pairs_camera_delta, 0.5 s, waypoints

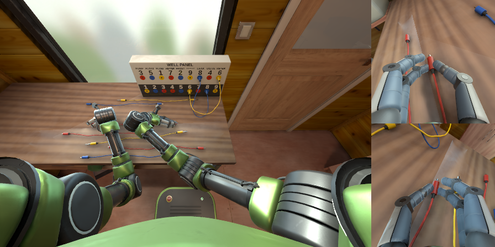R -81 -9 740, 81 15 56, 44 47 -77, 9, tips 0 -7 146, 12 24 147, -12 14 148. L -540 -9 739, -84 28 46, 27 -52 81, 10, tips 0 8 145, 12 -24 147, -12 -13 147. Base. Head 0 56. Camera 638, 0 -55 -83

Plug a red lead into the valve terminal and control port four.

R: position x=-6 y=+1 z=-34 rotation rx=+0.1 ry=-6.4 rz=-9.6 grip=-9 thumb thumb_x=+0 thumb_y=+12 thumb_z=-5 index index_x=+0 index_y=+0 index_z=+0 middle middle_x=+0 middle_y=-22 middle_z=-9 | L: position x=+8 y=+0 z=-33 rotation rx=-0.1 ry=+6.6 rz=+9.7 grip=-10 thumb thumb_x=+0 thumb_y=-11 thumb_z=-5 index index_x=+0 index_y=+0 index_z=+0 middle middle_x=+0 middle_y=+23 middle_z=-11 | base forward=+0 left=+0 turn_left=+0.0
